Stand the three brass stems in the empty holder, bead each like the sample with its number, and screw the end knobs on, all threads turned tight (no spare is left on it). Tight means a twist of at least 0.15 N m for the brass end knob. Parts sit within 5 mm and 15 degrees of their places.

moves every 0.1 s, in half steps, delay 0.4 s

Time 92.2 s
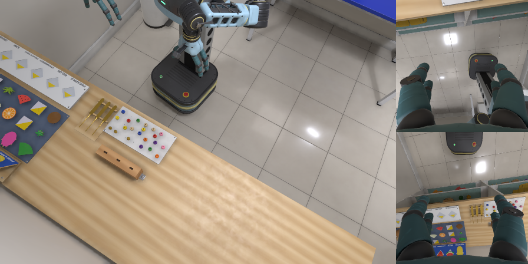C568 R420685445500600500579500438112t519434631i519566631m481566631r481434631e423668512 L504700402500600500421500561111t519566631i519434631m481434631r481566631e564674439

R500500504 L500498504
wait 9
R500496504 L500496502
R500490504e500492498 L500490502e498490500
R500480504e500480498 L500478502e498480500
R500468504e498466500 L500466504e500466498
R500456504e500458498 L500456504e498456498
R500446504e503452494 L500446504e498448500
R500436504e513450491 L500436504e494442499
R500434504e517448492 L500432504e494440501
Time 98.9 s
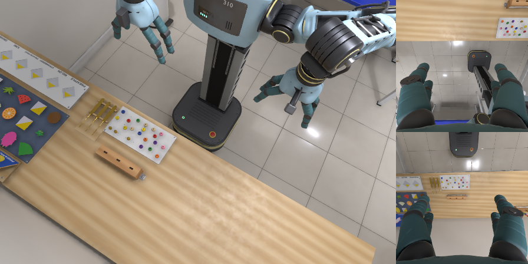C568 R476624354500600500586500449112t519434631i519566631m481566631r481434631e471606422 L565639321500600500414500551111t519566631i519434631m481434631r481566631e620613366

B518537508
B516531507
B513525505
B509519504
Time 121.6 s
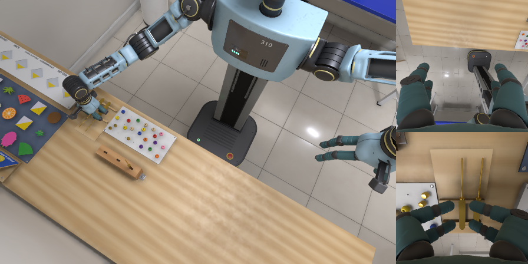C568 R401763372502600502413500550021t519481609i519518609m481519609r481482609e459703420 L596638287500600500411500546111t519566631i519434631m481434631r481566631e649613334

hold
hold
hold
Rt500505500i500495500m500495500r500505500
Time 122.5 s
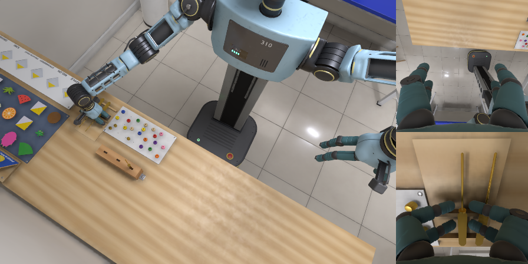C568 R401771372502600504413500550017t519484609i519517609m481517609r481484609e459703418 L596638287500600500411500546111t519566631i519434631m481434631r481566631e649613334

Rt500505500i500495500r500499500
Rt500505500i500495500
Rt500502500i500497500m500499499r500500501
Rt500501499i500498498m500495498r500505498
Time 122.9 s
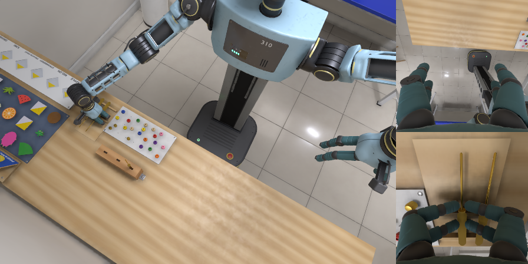C568 R401771372502600504413500550005t519490609i519511609m481512610r481488609e459703418 L596638287500600500411500546111t519566631i519434631m481434631r481566631e649613334

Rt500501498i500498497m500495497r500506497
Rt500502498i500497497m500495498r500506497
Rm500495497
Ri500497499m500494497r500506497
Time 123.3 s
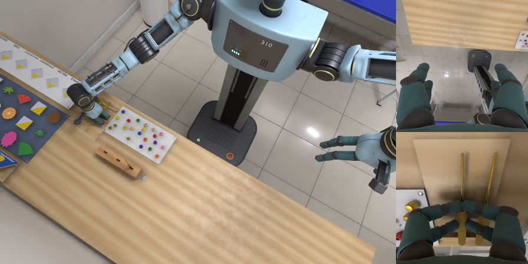C568 R401771372502600504413500550000t519494609i519506609m481511609r481489609e459703418 L597638287500600500411500546111t519566631i519434631m481434631r481566631e649613334

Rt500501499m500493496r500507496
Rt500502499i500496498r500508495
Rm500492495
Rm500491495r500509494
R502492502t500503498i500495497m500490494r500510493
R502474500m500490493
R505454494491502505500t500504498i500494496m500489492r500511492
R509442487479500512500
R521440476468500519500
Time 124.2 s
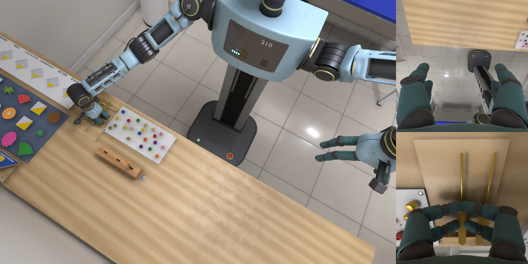C568 R401771372502600504413500550000t519495608i519505608m481511609r481489609e459703418 L597638287500600500411500546111t519566631i519434631m481434631r481566631e649613334

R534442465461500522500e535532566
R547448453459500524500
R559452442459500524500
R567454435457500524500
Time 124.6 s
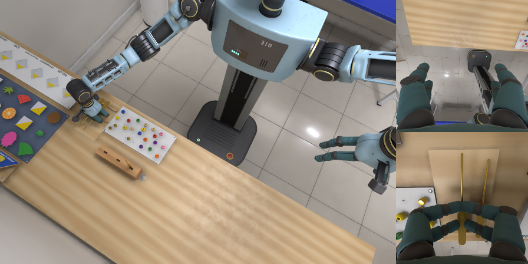C568 R402762370496600494414500550000t519495608i519505608m481511609r481489609e461706425 L596638287500600500411500546111t519566631i519434631m481434631r481566631e649613334

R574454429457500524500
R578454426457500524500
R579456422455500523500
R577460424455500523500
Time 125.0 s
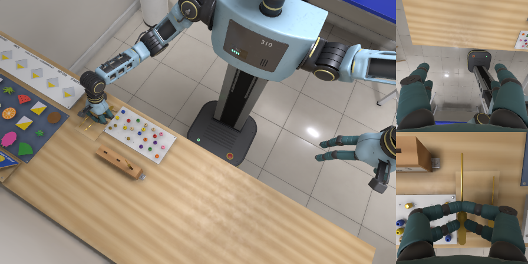C568 R409755362484595474414499551000t519495608i519505608m481511609r481489609e467711433 L596638287500600500411500546111t519566631i519434631m481434631r481566631e649613334

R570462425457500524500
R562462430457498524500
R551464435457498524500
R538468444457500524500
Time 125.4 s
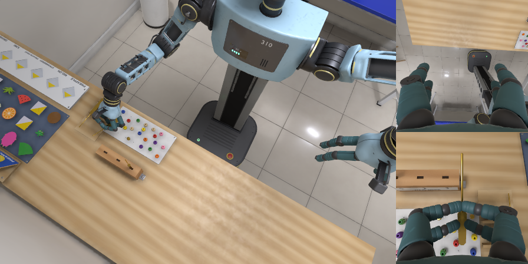C568 R422747348471583452414499551000t519495608i519505608m481511609r481489609e479717437 L597638287500600500411500546111t519566631i519434631m481434631r481566631e649613334

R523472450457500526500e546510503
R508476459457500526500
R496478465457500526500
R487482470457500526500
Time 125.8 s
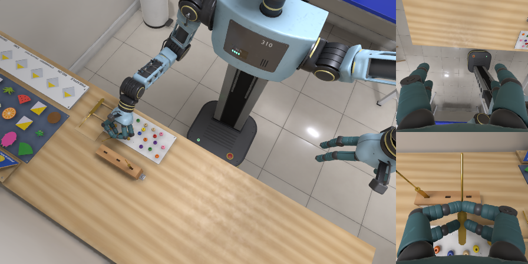C568 R432740336461563433414500551000t519495608i519505608m481511609r481489609e490721437 L597638287500600500411500546111t519566631i519434631m481434631r481566631e649613334

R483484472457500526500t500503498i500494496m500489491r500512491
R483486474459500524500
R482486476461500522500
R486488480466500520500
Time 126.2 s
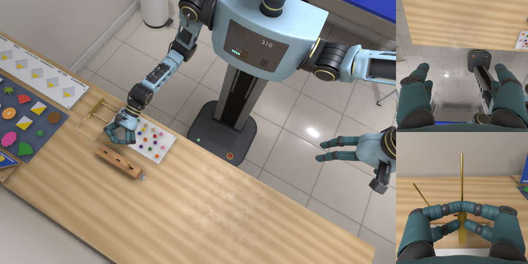C568 R433735327452535420414500551000t519495608i519505608m481511609r481489609e498723437 L597638287500600500411500546111t519566631i519434631m481434631r481566631e649613334

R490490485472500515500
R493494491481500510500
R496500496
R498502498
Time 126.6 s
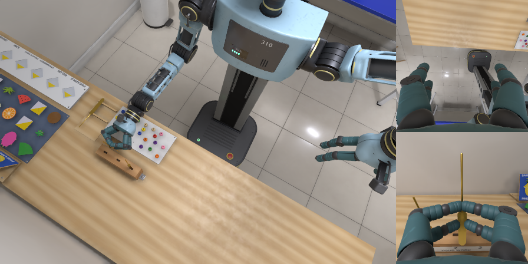C568 R430732322449509414414500551000t519495608i519505608m481511609r481489609e498723435 L597638287500600500411500546111t519566631i519434631m481434631r481566631e649613334

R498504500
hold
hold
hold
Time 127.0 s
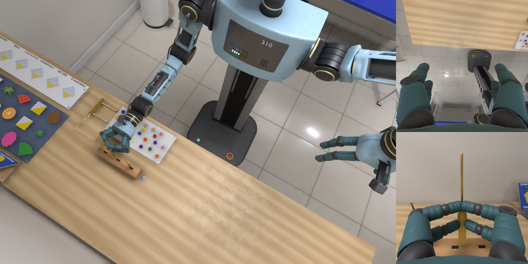C568 R429732321449500414414500551000t519495608i519505608m481511609r481489609e497723433 L597638287500600500411500546111t519566631i519434631m481434631r481566631e649613334

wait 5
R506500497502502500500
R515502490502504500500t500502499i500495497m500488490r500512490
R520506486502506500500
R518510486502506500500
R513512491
